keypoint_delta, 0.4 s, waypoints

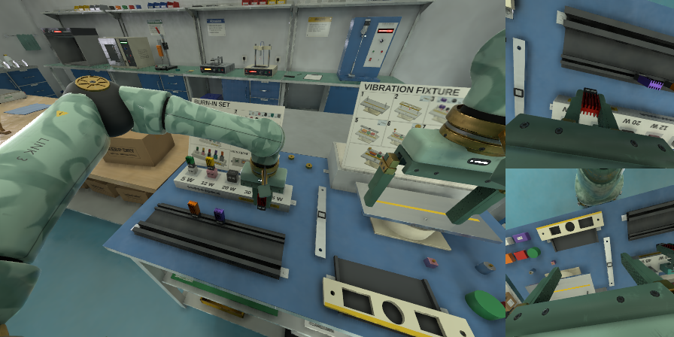R 258 219 173, 0 100 0, -96 0 28, 110. L 28 387 321, 0 100 -1, -96 0 27, 25. Base. Camera 457, 0 63 77, 100 0 0

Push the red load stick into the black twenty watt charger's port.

R500500500 L420454615522500493475500507 B500500500
